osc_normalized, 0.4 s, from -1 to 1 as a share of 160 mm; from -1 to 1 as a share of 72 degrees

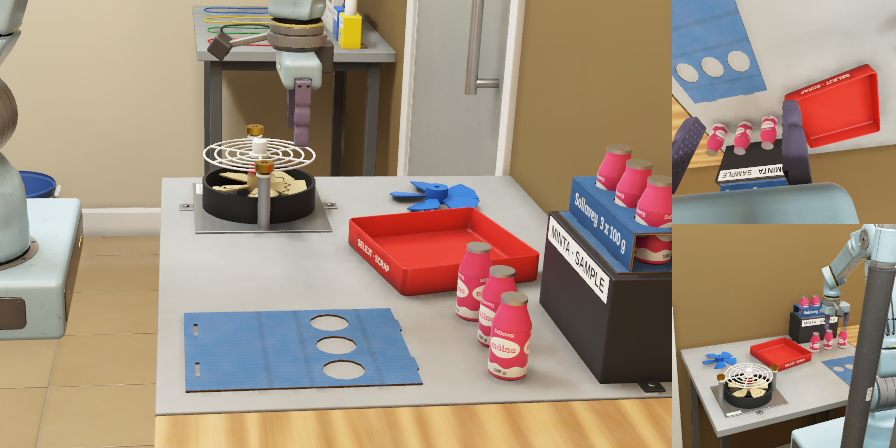R 464 -72 227, 0 0 -100, 0 100 0, 72. Base. Camera 319 -1388 572, 14 93 -34, 99 -14 4

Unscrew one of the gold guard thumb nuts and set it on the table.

[0.002, 0.035, 0.000, 0.000, 0.000, -0.038, -1.00, 0.000, -0.009, 0.000]
